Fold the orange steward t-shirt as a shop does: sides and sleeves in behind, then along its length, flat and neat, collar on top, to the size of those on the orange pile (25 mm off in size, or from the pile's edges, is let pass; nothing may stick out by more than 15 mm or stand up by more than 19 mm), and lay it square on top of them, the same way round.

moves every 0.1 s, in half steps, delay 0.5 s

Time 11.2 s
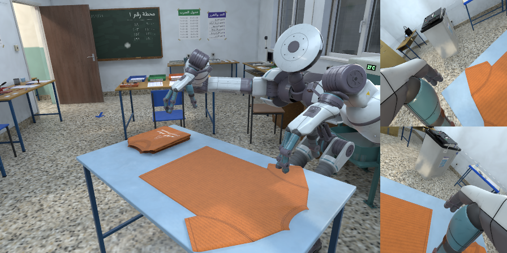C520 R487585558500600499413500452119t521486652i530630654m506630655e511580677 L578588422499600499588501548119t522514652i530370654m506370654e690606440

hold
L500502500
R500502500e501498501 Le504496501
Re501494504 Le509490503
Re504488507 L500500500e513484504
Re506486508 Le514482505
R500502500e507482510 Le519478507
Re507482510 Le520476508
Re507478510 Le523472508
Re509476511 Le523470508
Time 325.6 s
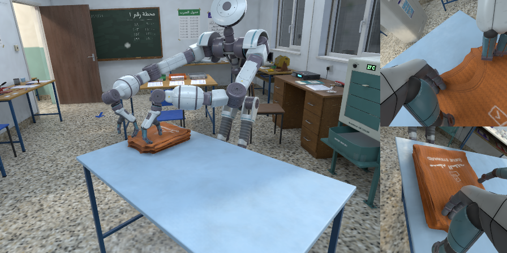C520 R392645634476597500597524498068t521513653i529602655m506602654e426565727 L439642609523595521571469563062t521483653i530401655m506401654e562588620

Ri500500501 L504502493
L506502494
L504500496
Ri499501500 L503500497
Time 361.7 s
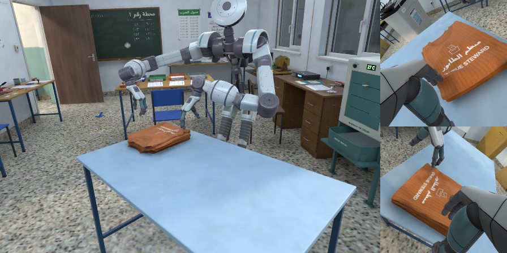C520 R408617666485598515567521429068t521513653i530602654m506602655e414555784 L494633651512599510573484566119t521514651i530370654m506370654e610603616

L537470458494498506500
L536470457494500506500
L532476464496500504500
L526480470496498504500
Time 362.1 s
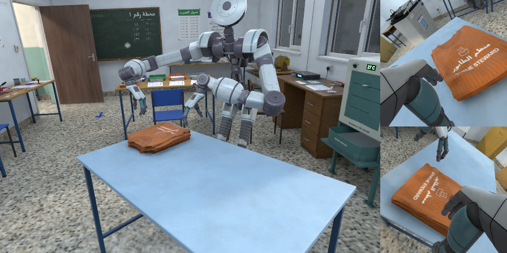C520 R408617666485598515567521429068t521513653i530602654m506602655e414555784 L500626643506600505573492568119t521515651i530370653m506370654e619599613

L518488481e527482492
L511494488499500501500
hold
hold
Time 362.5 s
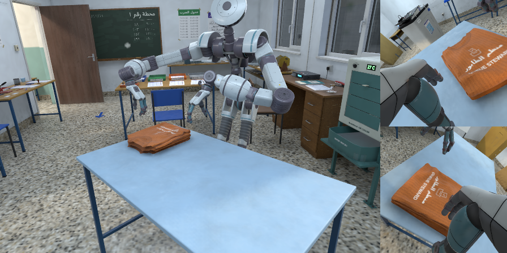C520 R408617666485598515567521429068t521513653i530602654m506602655e414555784 L506621636503600502573497568119t521515651i530370653m506370654e630595610

hold
hold
L497500497t500494502i500503501m500504500
L491500495t500490502i500507501m500507500
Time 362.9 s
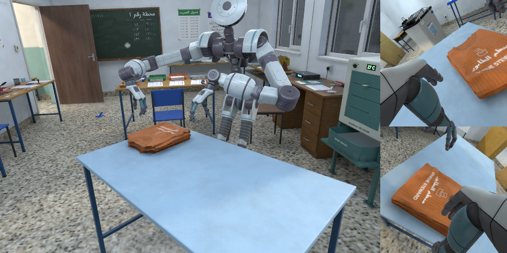C520 R408617666485598515567521429068t521513653i530602654m506602655e414555784 L509620633501600501573499569119t521515651i530370653m506370654e634592609

L484502488t500488501i500510501m500510500
L477504483500498500500t500489500i500510500m500511500
L466506475t500490499i500509499m500511500
L454508467499498501500t500490500i500510500m500511500
L444510457499498501500t500490500i500510500m500511500
L437514453499496501500t500489500i500510500m500511500e453500494
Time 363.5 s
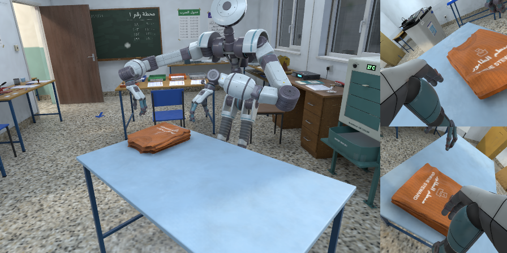C520 R408617666485598515567521429068t521513653i530602654m506602655e414555784 L507620632501600501573499569107t521504654i530378655m506377654e632592609

L433516449t500489500i500511500m500511500
L430516449499496501500t500501500i500501500m500501500
L433518452t500497500i500504500m500501500
L435518455499498501500t500501500i500502500m500501500
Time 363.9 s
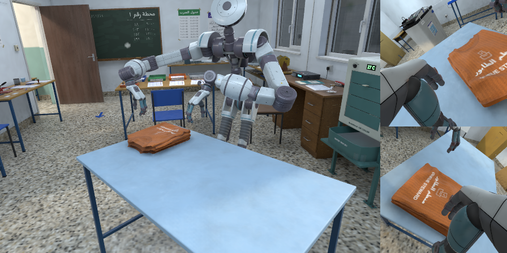C520 R408617666485598515567521429068t521513653i530602654m506602655e414555784 L500621627501600500572499570084t521493653i530389654m506389654e626593609

L438520457497496503500t500496500i500505500m500505500e455500501
L440520459t500496500i500504500m500505500
L444522463497496503500t500495500m500501500
L447520466t501488499i500508500m500503500
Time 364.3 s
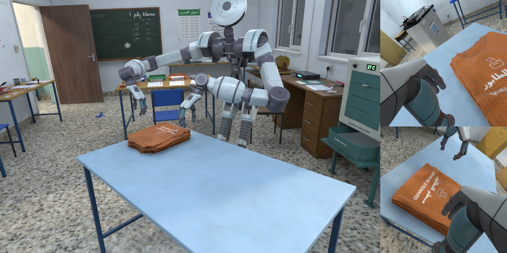C520 R408617666485598515567521429068t521513653i530602654m506602655e414555784 L487624617501600500570499571067t521485653i530398655m506398654e615593608

L453520468500496503500t500499500i500501500m500501500
L456520471500496503500i500499500
L458522474499496501500
L461522477e468500505
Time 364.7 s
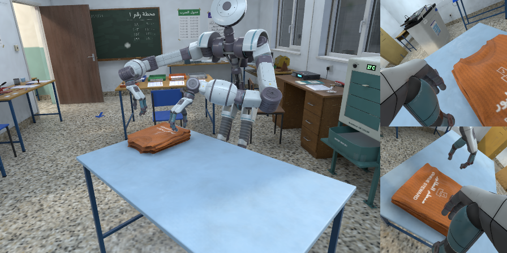C520 R408617666485598515567521429068t521513653i530602654m506602655e414555784 L474628609501600500569500573059t521482653i530403655m506403654e605594609

L464524479497498503500e470500505
L467526482499496501500t500501500
L467526485
L470526488499498501500
